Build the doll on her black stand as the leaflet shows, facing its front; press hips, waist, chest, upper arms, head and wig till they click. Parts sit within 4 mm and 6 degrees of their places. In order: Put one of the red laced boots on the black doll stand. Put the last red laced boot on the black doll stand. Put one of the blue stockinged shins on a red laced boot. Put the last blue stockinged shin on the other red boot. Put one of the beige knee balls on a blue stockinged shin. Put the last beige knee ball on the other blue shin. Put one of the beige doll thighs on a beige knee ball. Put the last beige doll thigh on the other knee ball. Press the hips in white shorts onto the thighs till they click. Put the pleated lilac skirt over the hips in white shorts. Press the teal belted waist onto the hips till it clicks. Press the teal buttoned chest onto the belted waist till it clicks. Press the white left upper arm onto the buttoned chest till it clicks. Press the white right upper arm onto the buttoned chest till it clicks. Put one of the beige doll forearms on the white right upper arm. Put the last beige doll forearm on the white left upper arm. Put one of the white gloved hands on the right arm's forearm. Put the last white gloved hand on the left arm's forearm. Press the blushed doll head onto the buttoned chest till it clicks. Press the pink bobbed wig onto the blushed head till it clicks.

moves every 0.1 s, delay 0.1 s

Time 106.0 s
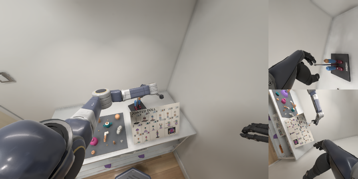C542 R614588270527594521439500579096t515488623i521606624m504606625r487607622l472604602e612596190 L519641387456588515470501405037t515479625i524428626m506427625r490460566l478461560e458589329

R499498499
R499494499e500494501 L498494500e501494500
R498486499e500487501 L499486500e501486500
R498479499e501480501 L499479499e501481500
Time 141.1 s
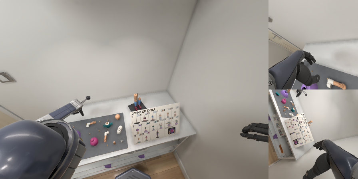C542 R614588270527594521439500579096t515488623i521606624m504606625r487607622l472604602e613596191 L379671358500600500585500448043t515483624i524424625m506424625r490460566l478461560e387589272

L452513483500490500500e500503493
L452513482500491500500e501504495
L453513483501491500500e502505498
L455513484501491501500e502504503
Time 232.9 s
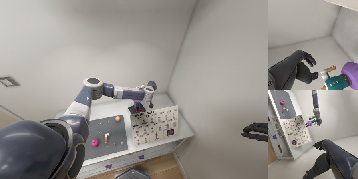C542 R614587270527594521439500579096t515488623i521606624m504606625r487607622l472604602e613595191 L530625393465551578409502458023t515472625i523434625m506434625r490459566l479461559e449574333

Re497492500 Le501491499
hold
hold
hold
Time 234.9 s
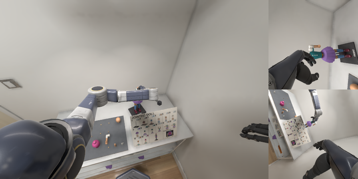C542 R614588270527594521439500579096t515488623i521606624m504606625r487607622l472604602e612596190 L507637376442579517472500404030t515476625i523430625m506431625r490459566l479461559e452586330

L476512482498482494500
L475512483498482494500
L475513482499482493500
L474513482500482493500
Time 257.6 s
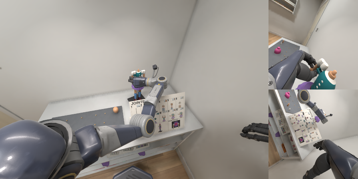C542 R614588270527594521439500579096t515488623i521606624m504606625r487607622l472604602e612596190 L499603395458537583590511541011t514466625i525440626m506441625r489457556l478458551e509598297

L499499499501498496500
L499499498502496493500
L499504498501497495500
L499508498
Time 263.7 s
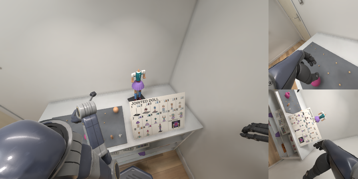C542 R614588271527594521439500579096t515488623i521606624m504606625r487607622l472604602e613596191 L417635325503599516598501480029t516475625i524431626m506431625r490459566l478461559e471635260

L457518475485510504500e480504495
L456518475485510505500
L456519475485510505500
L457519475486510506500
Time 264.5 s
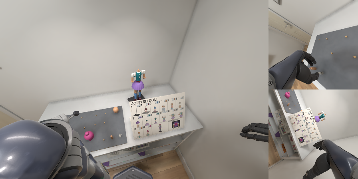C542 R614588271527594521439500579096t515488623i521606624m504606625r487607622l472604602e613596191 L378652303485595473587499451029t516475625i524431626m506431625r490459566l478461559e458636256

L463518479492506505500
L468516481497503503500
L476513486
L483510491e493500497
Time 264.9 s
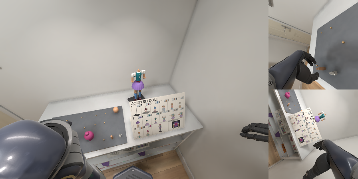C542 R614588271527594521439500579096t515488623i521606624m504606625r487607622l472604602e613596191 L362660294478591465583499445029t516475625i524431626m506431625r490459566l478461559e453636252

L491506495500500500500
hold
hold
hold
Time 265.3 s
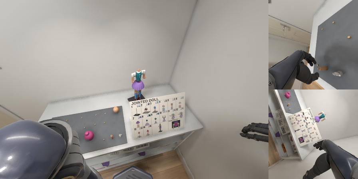C542 R614588271527594521439500579096t515488623i521606624m504606625r487607622l472604602e613596191 L359662292478591465583499445029t516475625i524431626m506431625r490459566l478461559e452636252

hold
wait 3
L500501500
hold
hold
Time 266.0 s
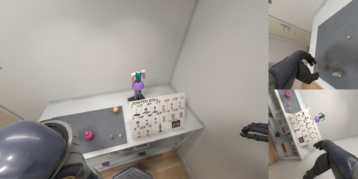C542 R614588271527594521439500579096t515488623i521606624m504606625r487607622l472604602e613596191 L359662292477591465583499445029t516475625i524431626m506431625r490459566l478461559e452636252

hold
L500509500
L500518500
L500521499
L499519499
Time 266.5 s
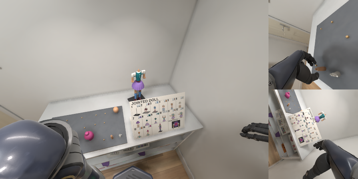C542 R614588271527594521439500579096t515488623i521606624m504606625r487607622l472604602e613596191 L359667292478591465583499445029t516475625i524431626m506431625r490459566l478461559e455636254

L500514500
L500508500
hold
hold
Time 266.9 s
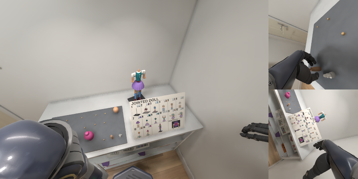C542 R614588271527594521439500579096t515488623i521606624m504606625r487607622l472604602e613596191 L359672292477591464583499445029t516475625i524431626m506431625r490459566l478461559e457636255

L499500499t499495500i500506500m500504500
Lt499494500i500507500m500505500
Li500507499m500505500
Lt500495500i500508499m500505500
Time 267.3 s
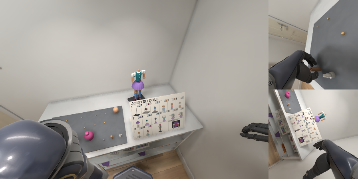C542 R614588271527594521439500579096t515488623i521606624m504606625r487607622l472604602e613596191 L359672292477591465583499445018t515470625i524438626m506436625r490459566l478461559e457636255

Lt500495500m500505500
Lt500495500i500505500m500505500
Lt500500499i500500499m500506500
Li500499500m500505500
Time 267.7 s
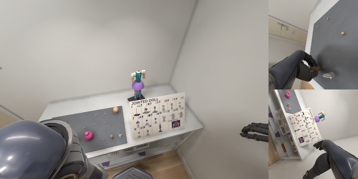C542 R614588271527594521439500579096t515488623i521606624m504606625r487607622l472604602e613596191 L359672292477591465583499445011t514468625i524442626m507441626r490459566l478461559e457636255

Lt501498500i500501500m500501500
Lt501491499i499504500m500501499r500500499
Lt501487497i499506498m500502498r500500497l501499498
Lt500490497i499504498
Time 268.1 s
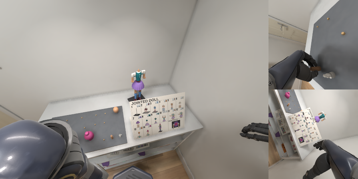C542 R614588271527594521439500579096t515488623i521606624m504606625r487607622l472604602e613596191 L359672292477591465583499445009t515467625i524443626m507442626r490459565l478461559e457636255

L499499500i499505498m499504498r500500497l501499497
L499495500r500500497
L500489500t501491498l500500498
L500484499r500500497l500500498
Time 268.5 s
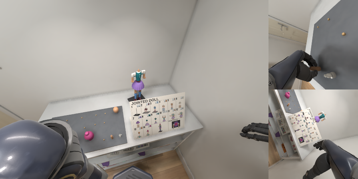C542 R614588271527594521439500579096t515488623i521606624m504606625r487607622l472604602e613596191 L360670292477591465583499445009t514466624i524443625m506442625r490459562l479460556e456636255

L499482499l500500498
L499488499t502490497m500505498r500499497l500499498
Lr500499497l500499498
Ll500499498
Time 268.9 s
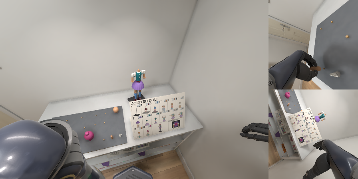C542 R614588271527594521439500579096t515488623i521606624m504606625r487607622l472604602e613596191 L359665292477591465583499445008t514466625i524443625m506442625r490458558l478459553e454636253

Li499506498r500499498l500499498
Lt501490497r500499498
Lt501489497
L499499499r500499499e498499496
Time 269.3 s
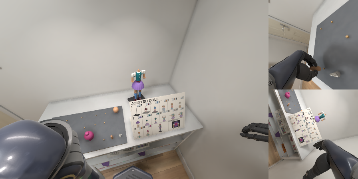C542 R614588271527594521439500579096t515488623i521606624m504606625r487607622l472604602e613596191 L359665292477591465583499445008t514466625i524443625m506442625r490458556l478458551e454636253

Le495498492
Le494498489
Lt502488496m500506497e492498487
L501500501499504499500i498507498e491498486
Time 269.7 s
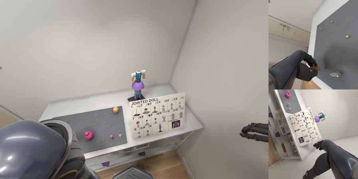C542 R614588271527594521439500579096t515488623i521606624m504606625r487607622l472604602e613596191 L359665292477591465583499445008t514466625i524443625m506442625r490457556l478458551e451636249

L504500504497509498500
L508500508496513498500e497499493
L513500513496516497500
L518501519496518497500
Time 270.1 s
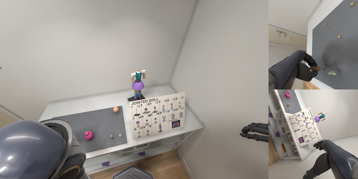C542 R614588271527594521439500579096t515488623i521606624m504606625r487607622l472604602e613596191 L363664296474590464572493430008t514466624i523443626m506442625r490457556l478458551e449635245

L522501524496519498500
L525502528497519498500
L528502531497519498500e501500500
L530502533497519499500e501500502
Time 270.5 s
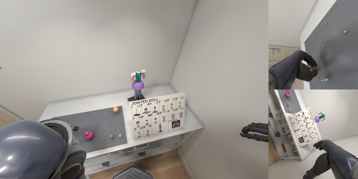C542 R614588271527594521439500579096t515488623i521606624m504606625r487607622l472604602e613596191 L374665308466588468548487413008t514466624i523443626m506442625r490457556l478458551e450635244

L532501535498519499500
L534499536498520500500
L535498537498520501500
L536496537499519501500
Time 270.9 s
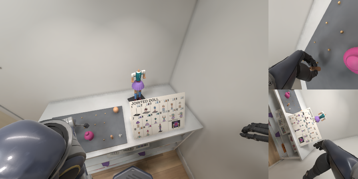C542 R614588271527594521439500579096t515488623i521606624m504606625r487607622l472604602e613596191 L389665325456587476520484403008t514466624i523443626m506442625r490457556l478458551e449635246

L537494537500519502500
L539492537500519502500
L539491536500519503500
L540488535501519503500
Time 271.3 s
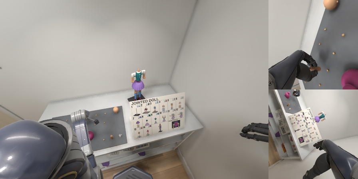C542 R614588271527594521439500579096t515488623i521606624m504606625r487607622l472604602e613596191 L406662342448585490492483402008t514466624i523443626m506442625r490457556l478458551e458636255

L540486534501519504500
L540483532501519505500
L541482530502519505500e522496517
L541480528503518505500
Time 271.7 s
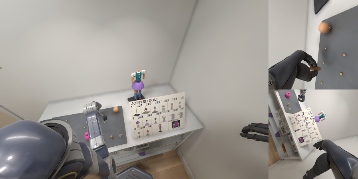C542 R614588270527594521439500579096t515488623i521606624m504606625r487607622l472604602e613596191 L425654357442581508465484408008t514466624i523443626m506442625r490457556l478458551e469635264

L541478526503518506500
L540477523503518507500
L540476521503518507500
L540475519503518507500
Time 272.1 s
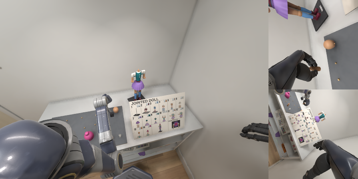C542 R614588270527594521439500579096t515488623i521606624m504606625r487607622l472604602e612596191 L443644368439574528442482420008t514466624i523443626m506442625r490457556l478458551e475633269

L539474517503517508500t501488496m500505498
L539474514504517508500
L538474512504517508500
L537474510505516509500e513494506
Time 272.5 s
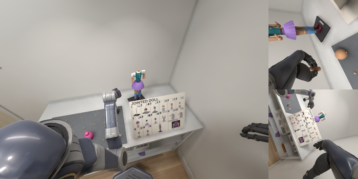C542 R614588270527594521439500579096t515488623i521606624m504606625r487607622l472604602e612596191 L461632375440564548426478437008t514466624i523443626m507442625r490457556l478458551e479631273

L536474508505516509500
L535475505505516509500
L533476504505516510500
L532477503505516510500
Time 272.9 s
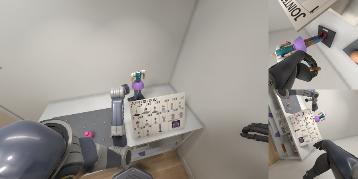C542 R614588270527594521439500579096t515488623i521606624m504606625r487607622l472604602e612596191 L478620379445551567416470454008t514466624i523443626m507442625r490457556l478458551e483629275

L531479501506515510500
L529481500506515511500
L526483500506515511500
L524485500506515511500
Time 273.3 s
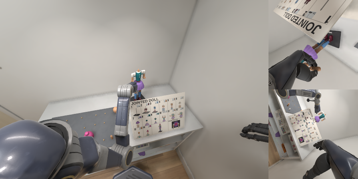C542 R614588270527594521439500579096t515488623i521606624m504606625r487607622l472604602e612596191 L491611380456535582414459471008t514466624i523443626m507442625r490457556l478458551e484629275

L522486500506514512500
L519489500506514512500e502499500
L516492500506514512500
L511494501506512511500
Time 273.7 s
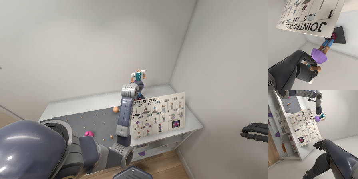C542 R614588270527594521439500579096t515488623i521606624m504606625r487607622l472604602e612596191 L501606380470520593418445485008t514466624i523443626m507442625r490457556l478458551e484629276

L506497502505510509500
L502499502504509508500
L499500501504507506500
L498500501502503503500
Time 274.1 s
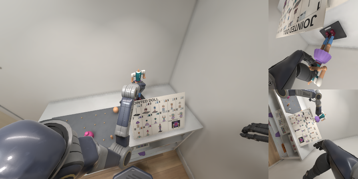C542 R614588270527594521439500579096t515488623i521606624m504606625r487607622l472604602e612596191 L504605381481510598424436491008t514466624i523443626m507442625r490457556l478458551e482630276

hold
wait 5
L498499499
hold
hold
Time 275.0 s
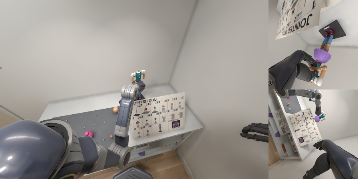C542 R614588270527594521439500579096t515488623i521606624m504606625r487607622l472604602e612596191 L504605382481510598424435492008t514466624i523443626m507442625r490457556l478458551e482630276

L499498499496501497500
L500497499493502495500
L498498501495501496500
L496501504
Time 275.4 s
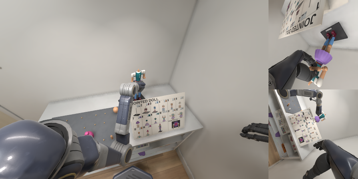C542 R614588270527594521439500579096t515488623i521606624m504606625r487607622l472604602e612596191 L504604382483517597421439497008t514466624i523443626m507442625r490457556l478458551e484628279

L495503505499500500500t502489497i499507497m499505498
L495504506
L494504507
L494503507
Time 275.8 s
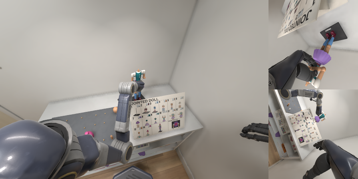C542 R614588270527594521439500579096t515488623i521606624m504606625r487607622l472604602e612596191 L502606385483518597421438498008t514466624i524443625m506442625r490457556l478458551e484628280

L496502504
hold
hold
hold
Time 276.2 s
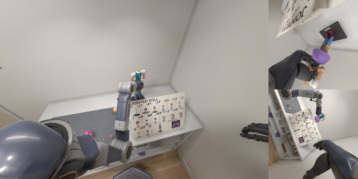C542 R614588270527594521439499579096t515488623i521606624m504606625r487607622l472604602e612596191 L502606386483518597421438498008t514466624i524444625m506442625r490457556l478458551e484628281

Lt502491498i499505499m500503499
Lt501497499i500502499m500501499
Lt500501500i500499500m500499500
Lt500502500i500498500m500498500
Lt500503500i500497500m500497500
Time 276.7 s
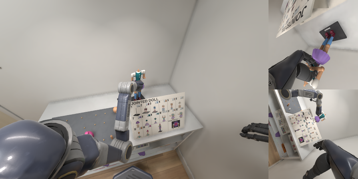C542 R614588270527594521439500579096t515488623i521606624m504606625r487607622l472604602e612596191 L502607386483518597421438498011t513468625i524442625m506441625r490457556l478458551e484628281

Lt500504500i500496500m500496500
Lt501506500i500491500m500492500r500502504l501501504
L499499499i500493500m500494500r500501504l500501503
Lr500502507l501502506
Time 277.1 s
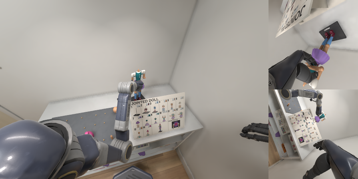C542 R614588270527594521439500579096t515488623i521606624m504606625r487607622l472604602e612596191 L502607386483518597421438498024t514473625i524434625m506434625r490458559l478459554e484628281

Lt501501500l500500503
L499499498r500500503l500500503
L500498491r500500502l500500502
L502496483r500500502
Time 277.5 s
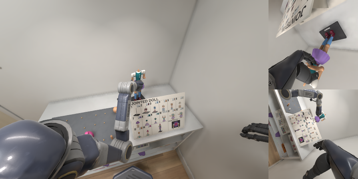C542 R614588270527594521439500579096t515488623i521606624m504606625r487607622l472604602e612596190 L502606384483518597421438498026t515474624i524433625m506433625r490459564l478460558e483628280

L503495475
L504495471r500500502l501500501
L504495472
L503495476l500501501
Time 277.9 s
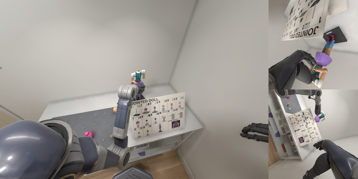C542 R614588270527594521439500579096t515488623i521606624m504606625r487607622l472604602e612596191 L504604373483518597421438498026t515474625i524433625m506433625r490459566l479460559e480631274

L502496481e499502490
L501497486
L500498492
hold
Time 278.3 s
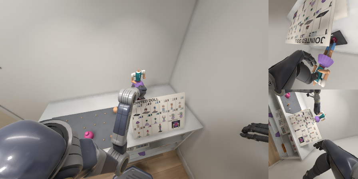C542 R614588270527594521439500579096t515488623i521606624m504606625r487607622l472604602e612596191 L505603367483518597421438498026t515474625i524433625m506433625r490459566l478461560e479632271

hold
Ll501500500
hold
R498495499e500496501 L499496499e500496500
R498489499e500490501 L499489499e500490500
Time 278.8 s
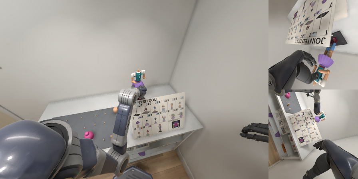C542 R614588270527594521439500579096t515488623i521606624m504606625r487607622l472604602e612596191 L505603367483518597421438498026t515474625i524433625m506433625r490459566l479461560e479631271

R499482499e500483501 L498482499e501483500
R499476499e502477501 L498476500e503479502
R498473499e503475501 L499473500e504477504
R498476500e502477501 L499477499e502479502
